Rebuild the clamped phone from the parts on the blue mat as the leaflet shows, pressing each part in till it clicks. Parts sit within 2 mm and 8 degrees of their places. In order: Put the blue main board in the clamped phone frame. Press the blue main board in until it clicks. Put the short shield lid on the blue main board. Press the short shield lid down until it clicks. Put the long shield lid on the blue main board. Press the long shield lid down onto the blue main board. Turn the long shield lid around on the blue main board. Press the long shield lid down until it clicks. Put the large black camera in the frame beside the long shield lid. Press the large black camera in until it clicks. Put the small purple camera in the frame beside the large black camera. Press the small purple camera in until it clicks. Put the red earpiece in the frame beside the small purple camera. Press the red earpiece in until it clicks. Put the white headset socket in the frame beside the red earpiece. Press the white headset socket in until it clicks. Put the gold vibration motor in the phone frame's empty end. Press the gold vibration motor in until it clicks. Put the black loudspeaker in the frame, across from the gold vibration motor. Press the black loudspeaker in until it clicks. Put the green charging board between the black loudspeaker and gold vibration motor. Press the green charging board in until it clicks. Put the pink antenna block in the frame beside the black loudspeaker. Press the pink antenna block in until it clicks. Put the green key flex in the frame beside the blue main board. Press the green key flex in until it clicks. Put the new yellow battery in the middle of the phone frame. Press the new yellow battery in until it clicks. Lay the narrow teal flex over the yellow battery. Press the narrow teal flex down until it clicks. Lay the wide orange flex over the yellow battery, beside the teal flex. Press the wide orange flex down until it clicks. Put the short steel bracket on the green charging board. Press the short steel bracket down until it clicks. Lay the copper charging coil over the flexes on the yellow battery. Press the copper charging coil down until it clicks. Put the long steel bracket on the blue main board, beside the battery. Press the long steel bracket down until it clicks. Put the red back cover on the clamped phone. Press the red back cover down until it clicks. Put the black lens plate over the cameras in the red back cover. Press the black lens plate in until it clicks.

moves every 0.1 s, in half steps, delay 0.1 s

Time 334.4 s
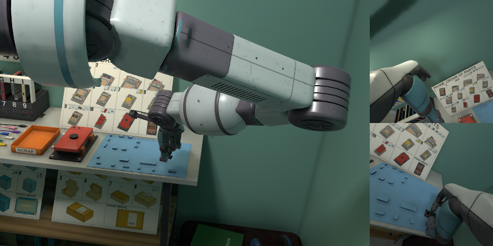C526 R493669533499600499532501595006t524539633i527575636m509555581e569574436 L411553591500600500497500400119t522514652i530370654m506370654e316555529

R411498552500496500500
R408498554e447562572
R409498552501496498500e444556573
R409498552e441552572
R408500549500496500500e437550569
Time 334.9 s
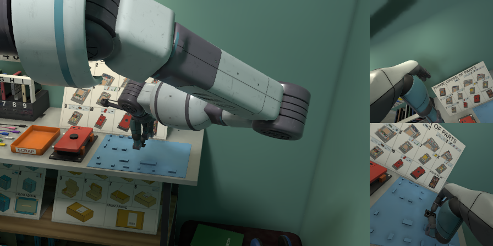C526 R469668547500600499529501596006t524539633i527575636m509555581e557589454 L411554591500600500497500400119t522514652i530370654m506370654e316555529

R409498552502494501500e436544566
R409500552e432540565
R410500550500496500500e428536566
R409498552502494501500e426530563
R410500550e423526560
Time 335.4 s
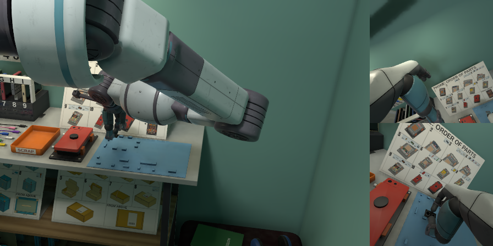C526 R442668563500600499524501597006t524539633i527575636m509555581e534603476 L411554591500600500497500400119t522514652i530370654m506370654e316555529

R410498550502496501500e422522558
R411498550e420518555
R417500546500496500500e424516550
R426500542e432512544
R439502536502498501500e441508534
